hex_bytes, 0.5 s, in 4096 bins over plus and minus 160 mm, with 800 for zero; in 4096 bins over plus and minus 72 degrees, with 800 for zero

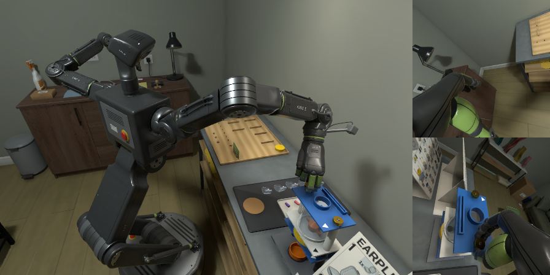R 314 542 544, -2 100 2, -27 2 -96, 17, tips 13 31 124, 24 61 125, 7 64 126, -10 43 56, -22 42 51. L -457 430 1394, 0 100 0, -67 0 -74, 96, tips 15 12 123, 21 -106 124, 4 -106 125, -13 -107 122, -28 -104 102. Base. Camera 815, -1 55 84, 100 3 0

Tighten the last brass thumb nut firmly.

8027FB8057FF7FA951FAA81B82E7E37FF7EB7FE8047DA7F18008008008008008008078007FD800800800000800800800800800800800800800800800800800800800800800800
